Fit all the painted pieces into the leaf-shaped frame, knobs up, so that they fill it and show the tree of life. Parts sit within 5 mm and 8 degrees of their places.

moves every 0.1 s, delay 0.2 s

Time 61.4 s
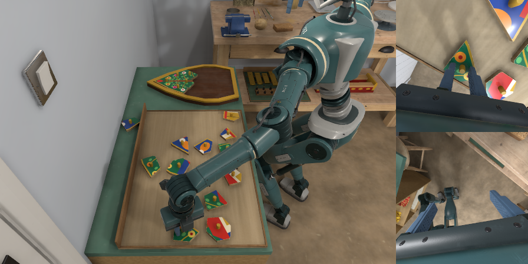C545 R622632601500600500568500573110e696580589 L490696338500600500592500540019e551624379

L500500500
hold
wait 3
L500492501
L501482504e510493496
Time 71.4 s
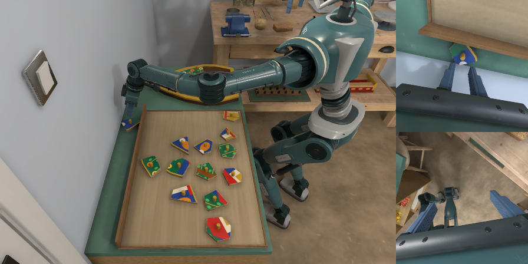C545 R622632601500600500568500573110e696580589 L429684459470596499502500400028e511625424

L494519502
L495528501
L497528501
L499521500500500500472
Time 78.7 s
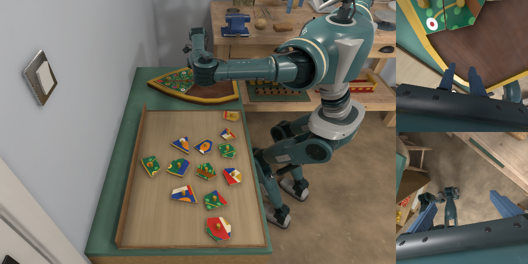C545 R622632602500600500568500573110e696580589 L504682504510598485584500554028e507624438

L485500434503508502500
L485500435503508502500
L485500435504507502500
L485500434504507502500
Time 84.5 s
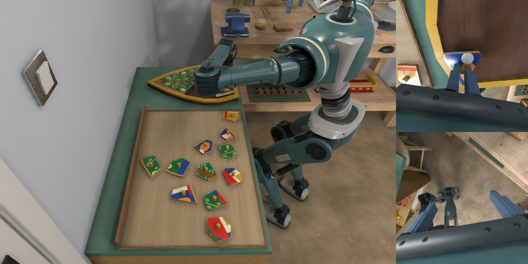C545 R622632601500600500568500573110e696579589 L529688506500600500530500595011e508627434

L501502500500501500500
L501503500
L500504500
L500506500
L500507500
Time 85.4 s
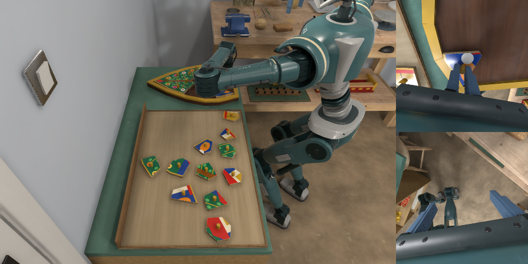C545 R622632602500600500568500573110e696579589 L529692506500600500531500595011e508628434

hold
L500501499
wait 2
L500501499499501500517
hold
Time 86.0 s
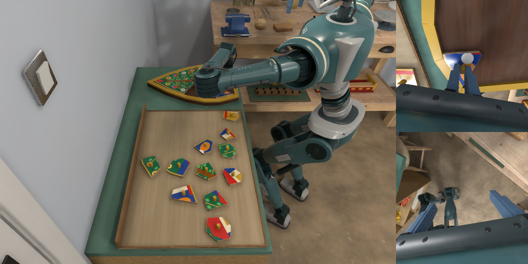C545 R622632602500600500568500573110e696579589 L529692506500600501531500595011e508628434

L500500500500500500500
hold
L500495500
L500488498
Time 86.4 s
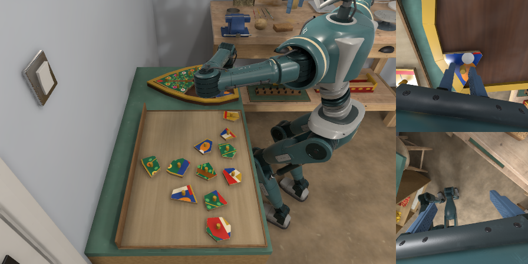C545 R622632601500600500568500573110e696579589 L529692505500600500531500595028e508628434

L497479488
L493474470
L489478453500501500500
L486490441
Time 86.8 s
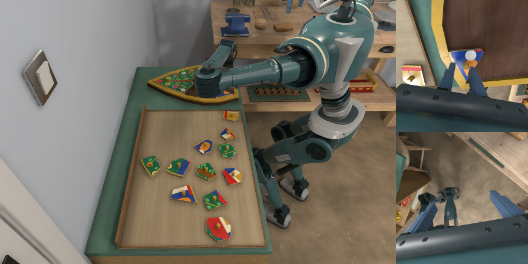C545 R622632602500600500568500573110e696579589 L528685500500600500531500595028e510625427

L485498436500501500500
L485500433499502500500
L485500433499502500500
L485501433e558494446
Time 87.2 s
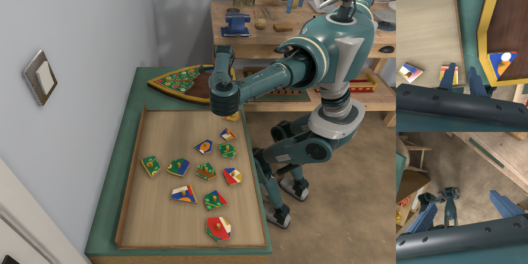C545 R622632601500600500568500573110e696579589 L522682474499600500533500594028e525622399

L484501433499501500500e560496456
L484500433499502500500e560496464
L485500435e555495473
L487501439499502500500
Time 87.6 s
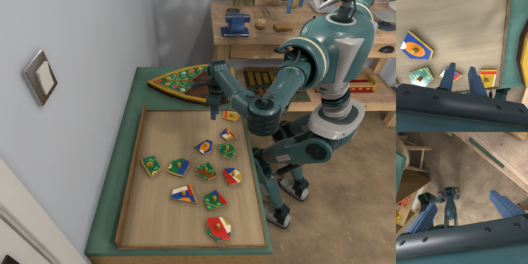C545 R622632601500600500568500573110e696580589 L515682442500600500536500593028e550619380

L489502450
L492504467
L495503483
L498502493
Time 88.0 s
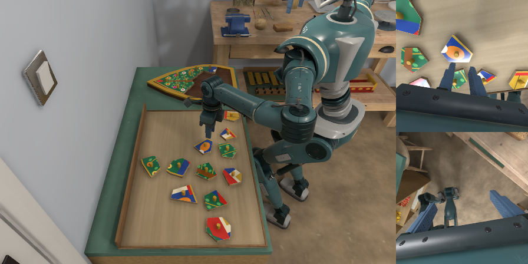C545 R622632601500600500568500573110e696579589 L511683424500600500537500593028e566618374

hold
hold
hold
L496503502
L493508504
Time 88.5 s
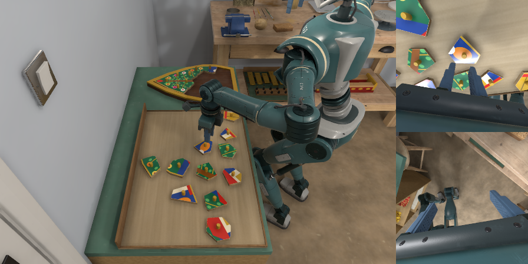C545 R622632601500600500568500573110e696579589 L511683423500600499537501593028e566617374

L493518504
L495526504e490504502
L497526502
L498520501500500500472
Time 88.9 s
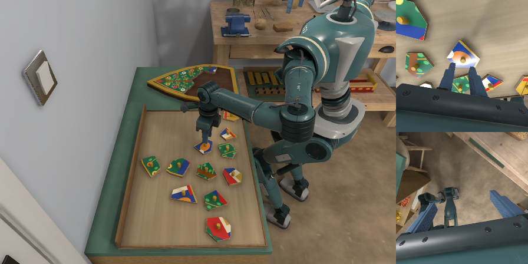C545 R622632602500600500568500573110e696579589 L508690424500600499537501593028e562618375

L500511500
L501505500
L500501500
hold
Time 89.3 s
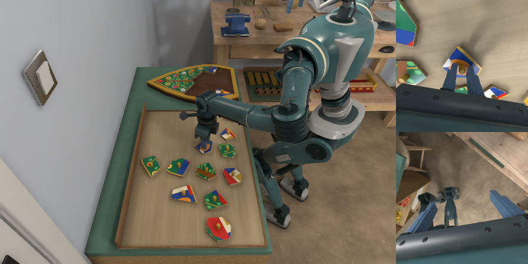C545 R622632601500600500568500573110e696580589 L508696425500600499537501593012e560618376

hold
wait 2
L500492501
L501482503
L503470514
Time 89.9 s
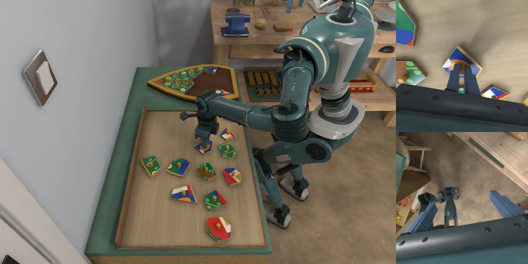C545 R622632601500600500568500573110e696580589 L508696425500600499537501593011e560618376

L505463529500501500500e491504502
L509471546500504500500e474506510
L511484559500508500500e459505516
L513495565500513499500e448504526
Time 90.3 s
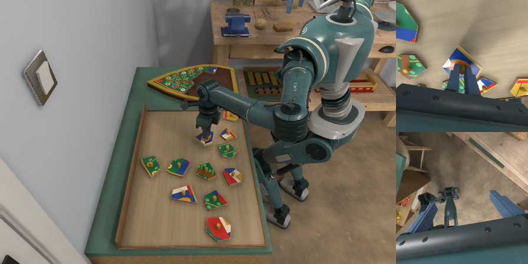C545 R622632601500600500568500573110e696580589 L509683433499600499538501592011e556619377

L513498567500517500500
L513500566501518500500
L513500567501518500500
L513500567501518499500
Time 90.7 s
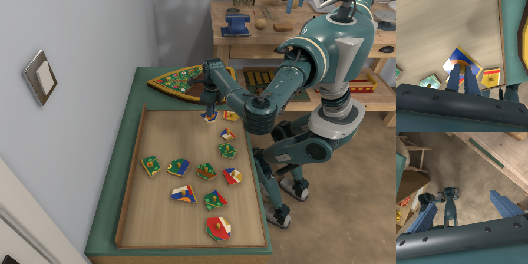C545 R622632601500600500568500573110e696580589 L515680463499600499558501581011e533621391

L513500566500519500500
Re500500500 L513500566500519500500e462503567
L513500566501518500500e470502570
L513499567501518500500e477500570
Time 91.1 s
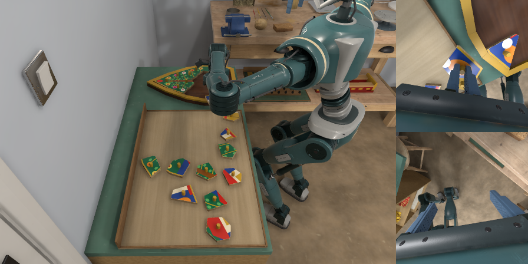C545 R622632601500600500568500573110e696579589 L520681487499600499576501565011e513623417

L514500567501519500500
L513500567500519501500
L513500566501518501500
L512500566501517500500
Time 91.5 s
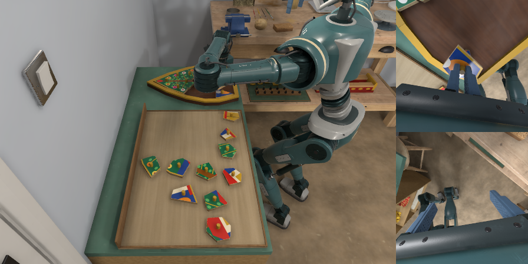C545 R622632601500600500568500573110e696580589 L525681515500600499590501543011e506624447

L512501564501515500500
L511506560501510500500
L510512552501505500500
L505517533501502500500
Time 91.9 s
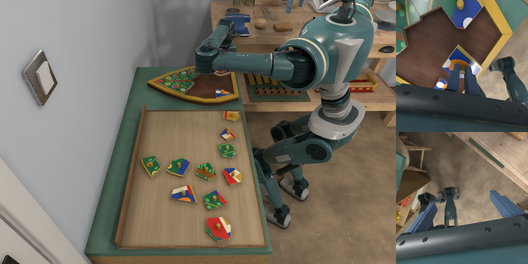C545 R622632601500600500568500573110e696580589 L531681543500600499598501521011e510625474

L502519515
L499513503
hold
hold
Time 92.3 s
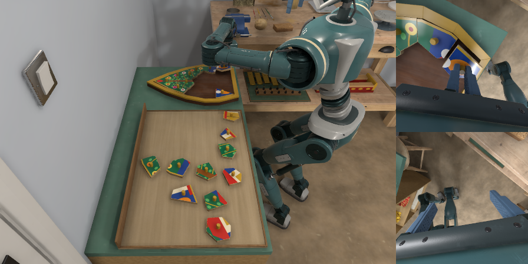C545 R622632602500600500568500573110e696580589 L533688555500600500598500518011e514628482

hold
hold
L498502500
L497503500
L498505500
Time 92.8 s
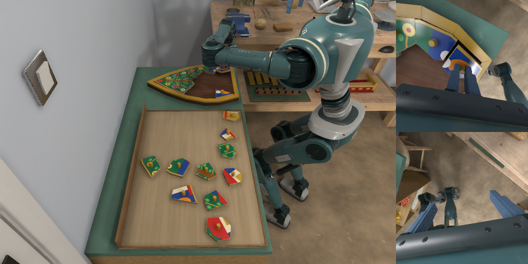C545 R622632601500600500568500573110e696580589 L532689555500600500598500518011e514629482

L499505500
L500506500
L500506500
L500506501
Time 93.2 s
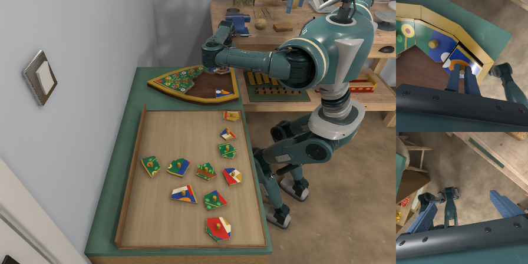C545 R622632601500600500568500573110e696580589 L532690555500600500598500518011e514630482

L500505502
L500504503
hold
L500501501
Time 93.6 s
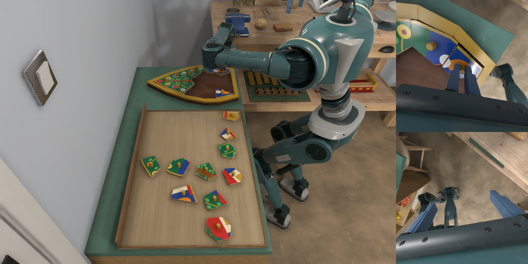C545 R622632601500600500568500573110e696580589 L532693555500600500598500518011e514631483

hold
hold
L500501500500500500517
hold
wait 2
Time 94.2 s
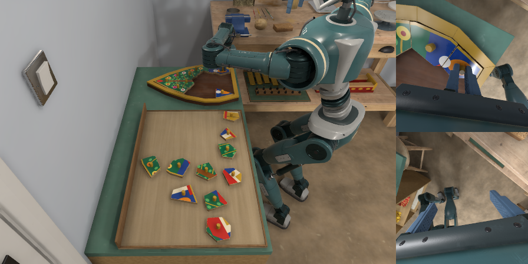C545 R622632601500600500568500573110e696580589 L532693556500600500598500518021e514631483

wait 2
L500496499
L500488498
L498479489
L496472473
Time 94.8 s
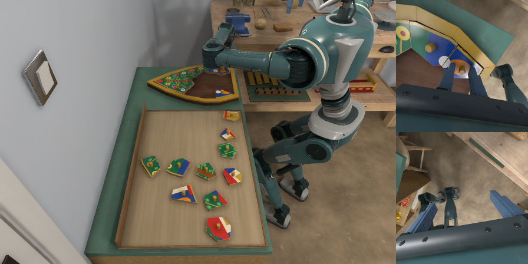C545 R622632602500600500568500573110e696580589 L532692555500600500598500518028e514630483

L494476455500499500500
L493487442500497500500e484489447
L492497435499496500500
L492500433499496500500
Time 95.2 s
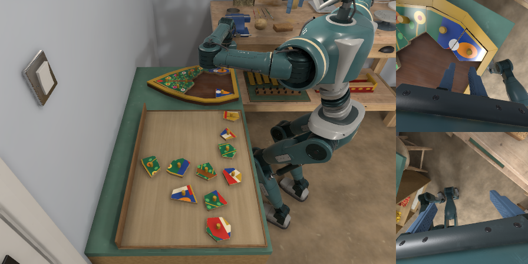C545 R622632602500600500568500573110e696580589 L530682539499600501598501520028e508625467

L492501433499495499500
L492501433499494499500
L493501433499494499500
L493501432499494500500
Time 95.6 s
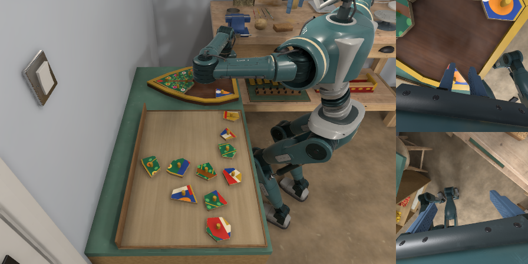C545 R622632601500600500568500573110e696580589 L527682514499600501597501526028e507624439

L493501433500494500500
L493501432500494500500
L493501433499495499500
L494500433499495499500
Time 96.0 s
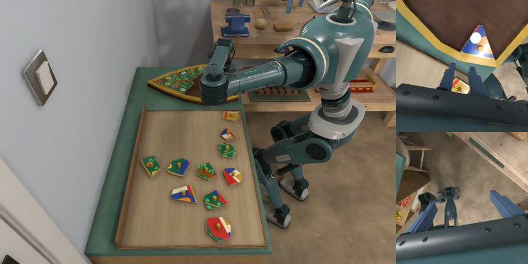C545 R622632601500600500568500573110e696580589 L524682483499600501593501536028e519623408

L494500433499494500500
L494500432499494500500e566493449
L494501433499494500500e568495460
L494501434500494500500e568494469
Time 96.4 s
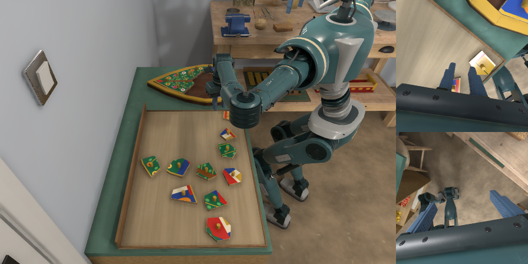C545 R622632601500600500568500573110e696580589 L522682458499600500591501542028e544620383

L495501432499494500500e565494478
L495500432499495500500e559495486
L495500432499495500500e553496491
L495500434500494500500e544497496
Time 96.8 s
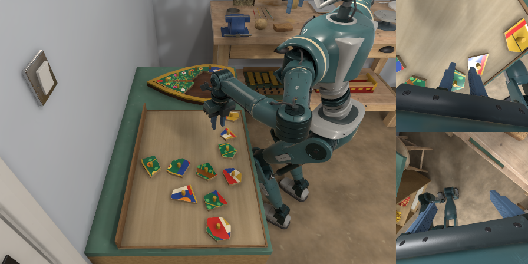C545 R622632601500600500568500573110e696580589 L520682430500600500587500550028e571618373

L496501433500494500500e536498499
L496501432499494500500e529500500
L496500433499495500500e520499501
L496500433499495500500e513499501
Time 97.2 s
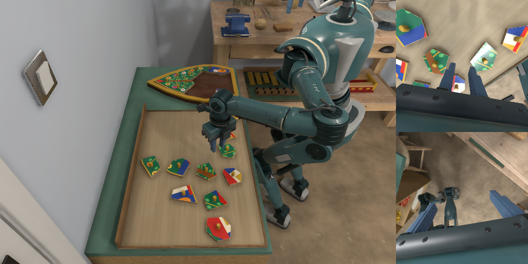C545 R622632601500600500568500573110e696579589 L518682402500600501583500556028e587617372

L497500436499496500500e507500501
L497500437499497500500e504501500
L498501450e498505499
Re500500502 L498503467e497503499
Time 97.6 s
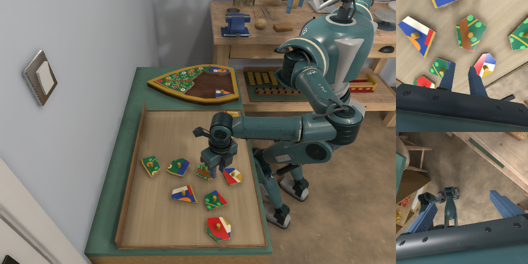C545 R622632601500600500568500573110e696580589 L517682374500600500579500562028e591617372

L498505484
hold
L499499499
hold
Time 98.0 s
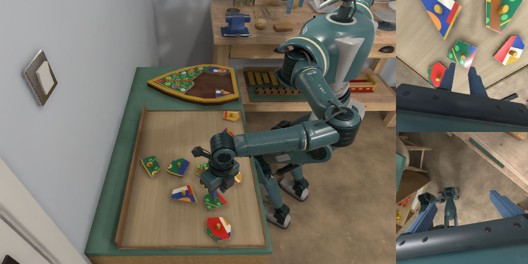C545 R622632602500600500568500573110e696580589 L516683362500600500578500562028e590618372

hold
L498503504
L496508507
L495518507
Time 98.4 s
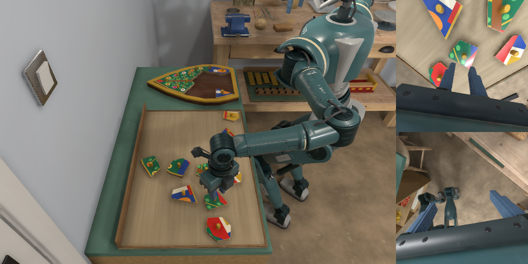C545 R622632602500600500568500573110e696580589 L516683362500600500578500562028e590618372

L496526505
L497526503
L499520501500500501472
L500511500e499506500
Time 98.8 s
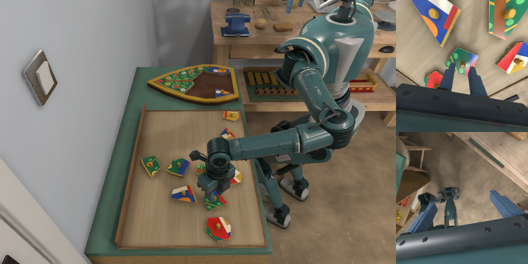C545 R622632601500600500568500573110e696580589 L515693365500600500578500562028e587621372

L501504500e500504500
L500501500e499502500
Le499502500
hold
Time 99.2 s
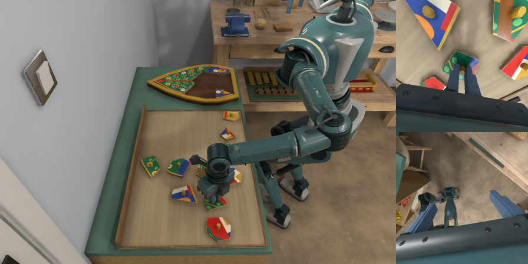C545 R622632602500600500568500573110e696580589 L515695365499600500578501562011e587622372

hold
hold
hold
L500492501
L500482504
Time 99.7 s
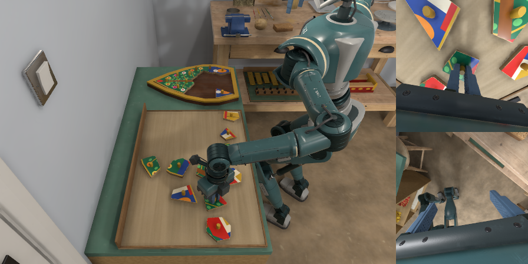C545 R622632602500600500568500573110e696580589 L514695365500600500578500562011e587623372

L500469517
L500463532e505487501
Re500500500 L499472550500502499500e500492500
L499486562500505499500e491495500
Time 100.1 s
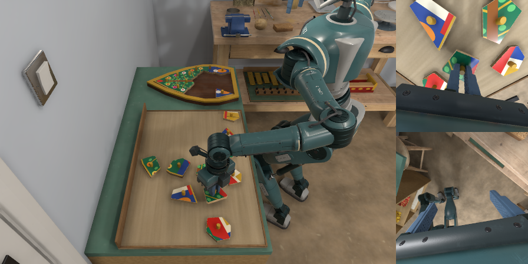C545 R622632601500600500568500573110e696580589 L514684372499600499578501562011e589618372

L497495568501508500500e483497500
L499500569501510500500e478501500
L499500570501511500500e470502501
L499500570501512500500e462502503
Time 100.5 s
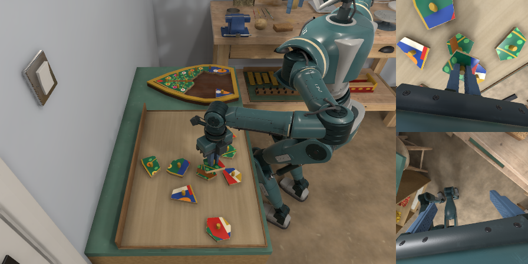C545 R622632602500600500568500573110e696580589 L514680399499600499584501554011e583617372

L499500571501513500500e455503506
L498500570501513500500e447503511
L499500569500513500500e442506516
L498499569500512500500
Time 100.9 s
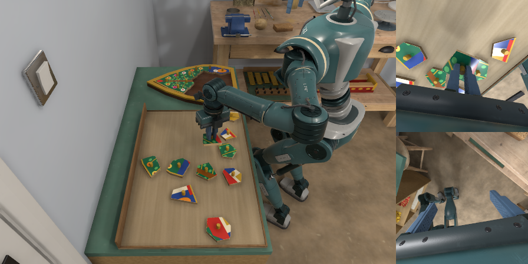C545 R622632601500600500568500573110e696580589 L513681428500600499593501538011e565618374

L499500569501512500500
L499500569501513500500
L499500569501513500500
L499500569500512500500
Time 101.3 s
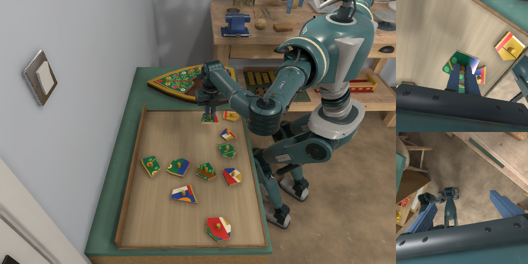C545 R622632601500600500568500573110e696580589 L512681460499600500598501518011e538620387

L499500570500512500500
L498499570501513500500
L499500568501513500500e465502566
L499500570500513500500e471500568
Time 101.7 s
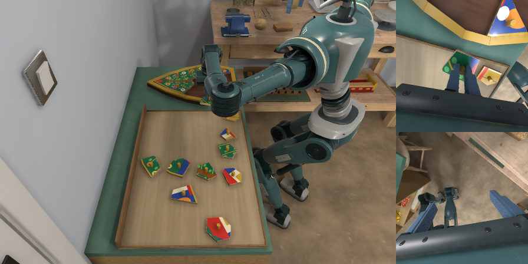C545 R622632602500600500568500573110e696580589 L511681486500600499600500502011e516624411

L498499570500513501500e479500569
L498499569501512501500e487503567
L498499568501511501500
L498501568501509500500
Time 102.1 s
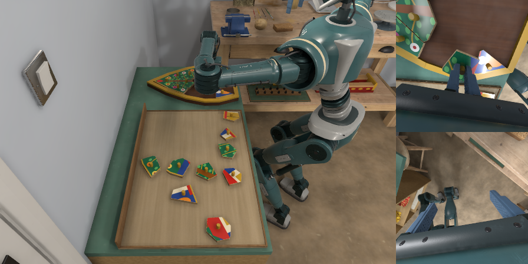C545 R622632602500600500568500573110e696580589 L511680515500600499599500484011e507624441

L498507564501506500500
L499512555
L499517535
L498518515
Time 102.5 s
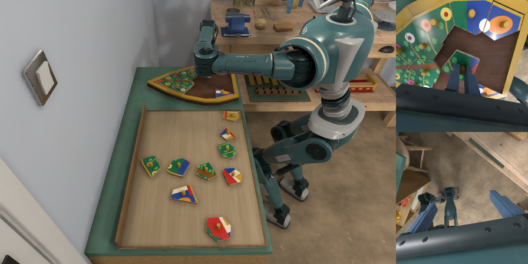C545 R622632602500600500568500573110e696580589 L510683542500600500597500475011e508626467

L498513503
hold
hold
hold
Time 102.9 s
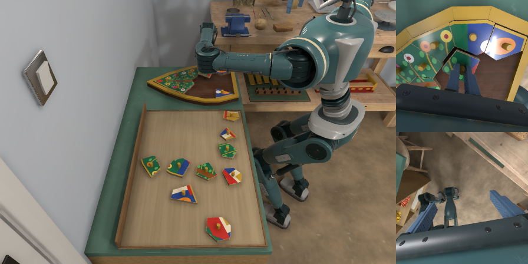C545 R622632602500600500568500573110e696580589 L510688546500600500597500475011e510628471

hold
hold
L499500500
L499500499
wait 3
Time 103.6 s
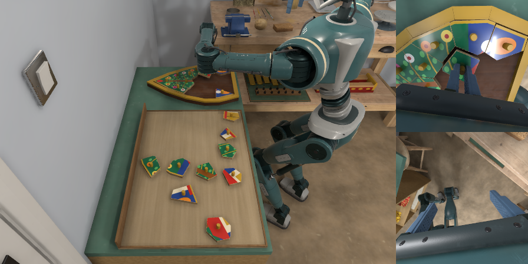C545 R622632601500600500568500573110e696580589 L510688545500600500597500475011e509628470

L499501501500501500500
L499503502
L500504501
L500505500
L500506500
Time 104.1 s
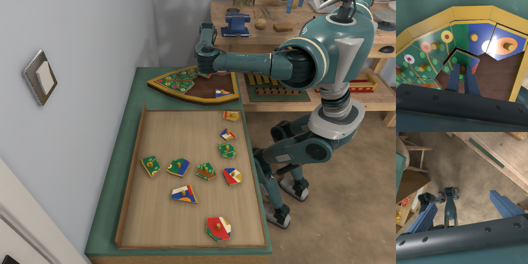C545 R622632602500600500568500573110e696580589 L510689546500600500597500474011e510629471

L499507501
L499506502
L499505502
L499504502
